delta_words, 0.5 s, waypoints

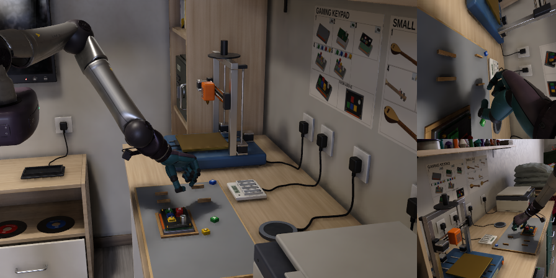R -54 594 1340, 41 87 -26, 52 1 86, 14, tips 17 26 106, 17 68 108, 6 44 74, -10 40 66, -22 38 59. Base. Camera 1441, 0 31 95, 100 0 0

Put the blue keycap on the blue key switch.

R right 38 down 1 away 92 ccw 41 tipright 1 close 1t499500500i500500501m500500500r500501500l500500500 B500500500
